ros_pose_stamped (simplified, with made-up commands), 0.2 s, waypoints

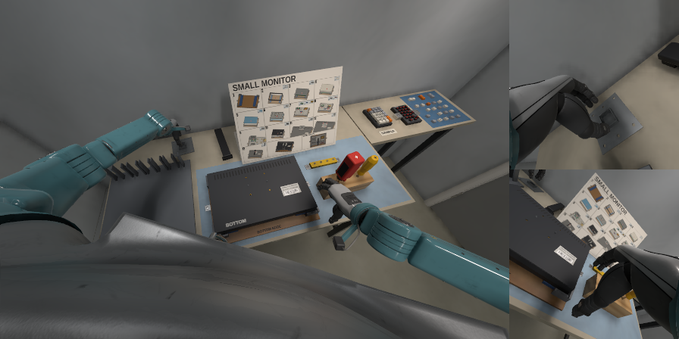R 357 -145 133, 16 7 -98, 89 42 17, 90, tips 15 -6 125, 21 99 125, 4 100 125. L 535 499 46, 0 0 -100, -82 -57 0, 48, tips 15 -15 124, 21 -78 125, 4 -78 125. Base. Head 16 58. Camera 99 19 663, 51 14 -85, 27 -96 0
right_pose: {position: {x: 0.3574, y: -0.1446, z: 0.1331}, orientation: {x: 0.536, y: 0.840, z: 0.073, w: 0.048}}
right_gripper: {position: 0.0901}
right_thumb: {thumb_x: 0.0155, thumb_y: -0.0055, thumb_z: 0.1246}
right_index: {index_x: 0.0211, index_y: 0.0992, index_z: 0.1251}
right_middle: {middle_x: 0.0042, middle_y: 0.0999, middle_z: 0.1253}
left_pose: {position: {x: 0.5350, y: 0.4985, z: 0.0464}, orientation: {x: -0.887, y: 0.462, z: 0.000, w: 0.001}}
left_gripper: {position: 0.0482}
left_thumb: {thumb_x: 0.0153, thumb_y: -0.0150, thumb_z: 0.1242}
left_index: {index_x: 0.0208, index_y: -0.0781, index_z: 0.1250}
left_middle: {middle_x: 0.0043, middle_y: -0.0784, middle_z: 0.1250}
base: {forward: 0.0000, left: 0.0000, turn_left: 0.000}
head: {pan: 0.272, tilt: 1.013}

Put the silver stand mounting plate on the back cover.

right_pose: {position: {x: 0.3576, y: -0.1448, z: 0.1329}, orientation: {x: 0.536, y: 0.840, z: 0.073, w: 0.048}}
right_gripper: {position: 0.0907}
right_thumb: {thumb_x: 0.0154, thumb_y: -0.0057, thumb_z: 0.1245}
right_index: {index_x: 0.0210, index_y: 0.0987, index_z: 0.1256}
right_middle: {middle_x: 0.0041, middle_y: 0.0997, middle_z: 0.1253}
left_pose: {position: {x: 0.5351, y: 0.4982, z: 0.0462}, orientation: {x: -0.887, y: 0.462, z: 0.000, w: -0.001}}
left_gripper: {position: 0.0483}
left_thumb: {thumb_x: 0.0154, thumb_y: -0.0149, thumb_z: 0.1242}
base: {forward: -0.0001, left: -0.0001, turn_left: 0.000}
